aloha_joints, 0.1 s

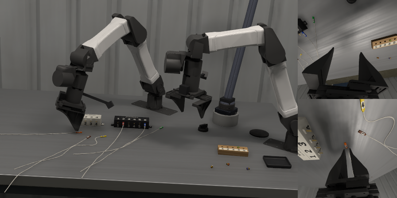R joints -6 31 87 49 98 34, 478 -341 24, 21 -16 -96, 65 76 2, 13. L joints 50 23 77 76 90 51, 268 2 116, 3 -4 -100, -3 100 -4, 75. Camera 1677 798 699, -78 -54 -32, -59 81 6
[0.865, 0.408, 1.348, 1.333, 1.565, 0.894, 1.00, -0.100, 0.532, 1.523, 0.852, 1.708, 0.599, 0.18]

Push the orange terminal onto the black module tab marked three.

[0.865, 0.408, 1.348, 1.333, 1.565, 0.894, 1.00, -0.101, 0.539, 1.549, 0.825, 1.707, 0.585, 0.18]
